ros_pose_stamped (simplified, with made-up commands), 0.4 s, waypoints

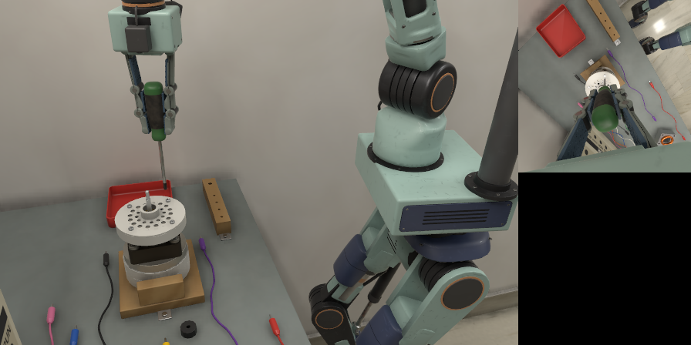R 503 73 319, 0 2 -100, -98 17 0, 26. Base. Camera 385 810 642, -6 -86 -51, -100 7 0
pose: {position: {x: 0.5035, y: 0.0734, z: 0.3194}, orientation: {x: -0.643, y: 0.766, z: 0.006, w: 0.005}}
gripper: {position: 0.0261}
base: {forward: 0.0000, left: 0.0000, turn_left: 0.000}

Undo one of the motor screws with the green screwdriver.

pose: {position: {x: 0.5021, y: 0.0697, z: 0.2948}, orientation: {x: -0.697, y: 0.717, z: 0.005, w: 0.003}}
gripper: {position: 0.0000}
base: {forward: -0.0002, left: 0.0001, turn_left: 0.000}
